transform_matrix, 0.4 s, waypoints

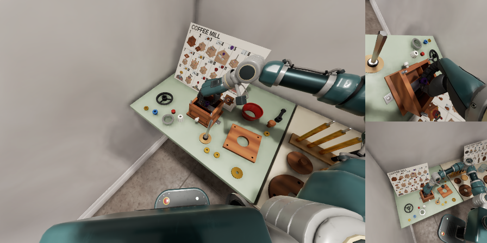R 493 -148 95, 17 -7 -98, 24 97 -2, 14, tips 14 32 124, 24 61 126, 6 61 125, -10 43 57, -22 41 52. Base. Camera 123 -9 519, 54 -3 -84, -7 -100 0
matrix: -0.955 0.242 0.175 0.493 0.233 0.970 -0.068 -0.148 -0.186 -0.024 -0.982 0.095; gripper: 0.014; thumb: 0.014 0.032 0.124; index: 0.024 0.061 0.126; middle: 0.006 0.061 0.125; ring: -0.010 0.043 0.057; little: -0.022 0.041 0.052
base: 0.000 0.000 0.000

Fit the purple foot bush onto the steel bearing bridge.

matrix: -0.953 0.244 0.179 0.491 0.234 0.970 -0.071 -0.148 -0.190 -0.026 -0.981 0.091; gripper: 0.000; thumb: 0.016 0.038 0.123; index: 0.023 0.056 0.124; middle: 0.006 0.058 0.123; ring: -0.011 0.043 0.056
